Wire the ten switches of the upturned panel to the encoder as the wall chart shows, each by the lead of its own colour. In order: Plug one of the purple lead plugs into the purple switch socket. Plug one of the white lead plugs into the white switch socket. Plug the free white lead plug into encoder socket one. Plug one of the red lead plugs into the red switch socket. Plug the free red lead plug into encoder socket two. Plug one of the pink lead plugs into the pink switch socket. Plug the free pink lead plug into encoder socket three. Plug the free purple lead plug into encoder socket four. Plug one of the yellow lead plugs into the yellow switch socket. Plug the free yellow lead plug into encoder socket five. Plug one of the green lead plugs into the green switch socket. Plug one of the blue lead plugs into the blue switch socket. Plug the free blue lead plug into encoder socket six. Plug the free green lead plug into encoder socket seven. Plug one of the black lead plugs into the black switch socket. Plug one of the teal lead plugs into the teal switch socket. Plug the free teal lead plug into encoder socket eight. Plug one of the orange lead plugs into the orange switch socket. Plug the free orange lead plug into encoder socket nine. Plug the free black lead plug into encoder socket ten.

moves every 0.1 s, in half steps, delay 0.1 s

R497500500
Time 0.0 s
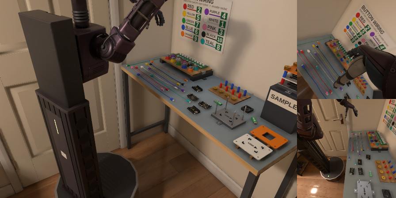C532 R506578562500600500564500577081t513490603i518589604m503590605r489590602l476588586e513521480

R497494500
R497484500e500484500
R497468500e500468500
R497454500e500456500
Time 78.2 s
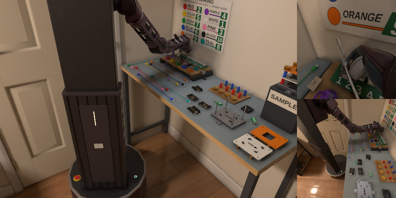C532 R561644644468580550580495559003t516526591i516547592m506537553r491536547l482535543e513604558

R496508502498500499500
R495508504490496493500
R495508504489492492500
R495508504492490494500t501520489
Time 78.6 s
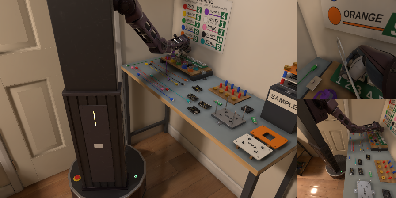C532 R561644644470582548580494560003t517526591i516547592m506537553r491536547l482535543e513604558

R496510502503494502500
R497512498515502510500
R498512496518510513500
R497510498513514509500
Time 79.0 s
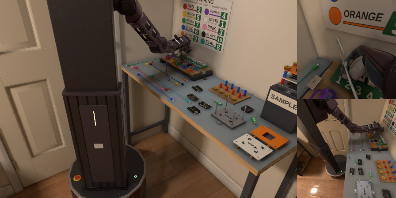C532 R561645644467579552579493561003t517526591i516547592m506537553r491536547l482535543e514603558

R496510499502510504500
R494508501494502498500
R495508504492498497500
hold
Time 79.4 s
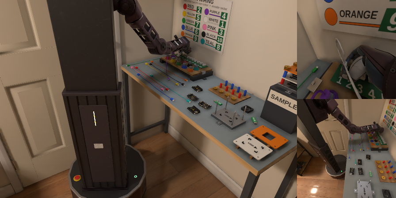C532 R561645644468578555582493557003t517526591i516547592m506537553r491536547l482535543e512605557

hold
R496508502497498500500
R496508502494496501500
R495508504488494496500
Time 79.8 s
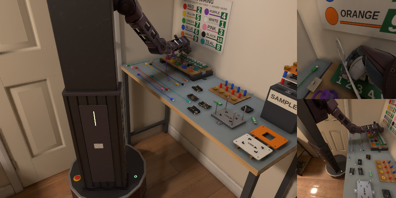C532 R561645644468578553582494558003t517526591i516547592m506537553r491536547l482535543e513605557

R495508504483490493500
R495510504484488491500
R495510504489490495500
R496512499502496504500
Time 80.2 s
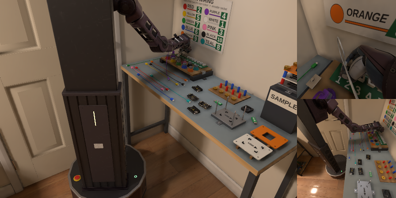C532 R561645645469584544578496563003t517526591i516547591m506537553r491536547l482535543e515602559

R497512498514502512500
R498512496518510513500
R497512498513514509500t500520489
R496512499502508501500
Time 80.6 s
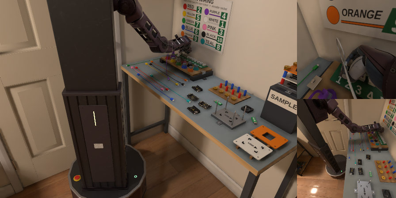C532 R561645644465578552580495560003t517526591i516547591m506537553r491536547l482535543e514603558

R493512503492500497500
R495510504492498497500
hold
hold
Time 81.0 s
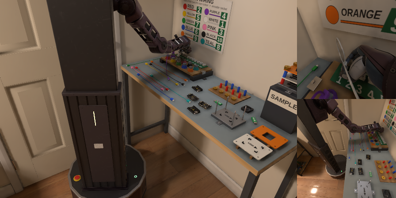C532 R561645644467579551581496559003t517526591i516547591m506537553r491536547l482535543e514604558

hold
R494508501
R496510502492496494500
R495510504484494491500
R495510504484490491500
